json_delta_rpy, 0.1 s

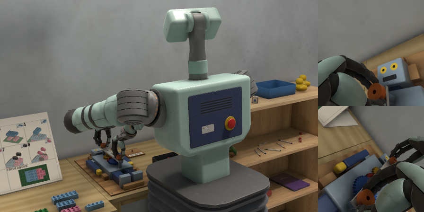R 395 112 101, 0 0 -100, 99 12 0, 23, tips 12 22 105, 20 57 105, 6 58 105. L 561 102 101, 0 -1 -100, -89 -47 0, 24, tips 13 -21 104, 20 -58 105, 6 -58 106. Base. Camera -1023 862 754, 80 -54 -27, -56 -83 -2

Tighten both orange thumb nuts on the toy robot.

{"right": {"position": {"x": -0.6, "y": 0.4, "z": -0.5}, "rotation": {"roll": 0.1, "pitch": 0.0, "yaw": 2.9}, "grip": 0.32, "thumb": {"thumb_x": 0.6, "thumb_y": -1.7, "thumb_z": 0.4}, "index": {"index_x": 0.4, "index_y": 1.0, "index_z": 0.0}, "middle": {"middle_x": 0.0, "middle_y": 1.9, "middle_z": 0.3}}, "left": {"position": {"x": -0.1, "y": 0.1, "z": -0.5}, "rotation": {"roll": 0.2, "pitch": 0.2, "yaw": -3.2}, "grip": 0.08, "thumb": {"thumb_x": 0.5, "thumb_y": -5.4, "thumb_z": -2.0}, "index": {"index_x": -0.6, "index_y": 2.8, "index_z": -0.9}, "middle": {"middle_x": -0.1, "middle_y": 2.4, "middle_z": -1.0}}}
